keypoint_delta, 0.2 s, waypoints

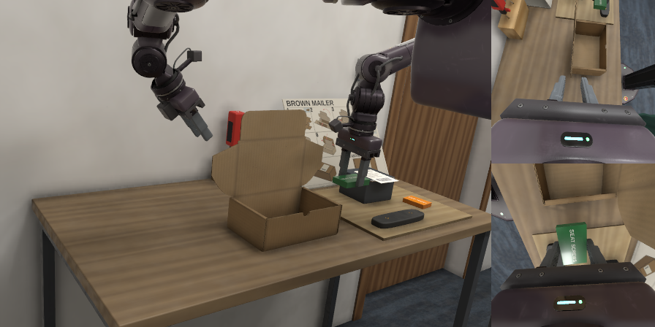R 311 357 1218, -2 100 7, -57 -7 82, 51. L -75 240 1064, 52 77 37, 58 -1 -81, 30. Base. Camera 487, 3 27 96, 100 -10 0

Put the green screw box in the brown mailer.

R448502464495499508506500492 L496499501503500498505500499 B500500500
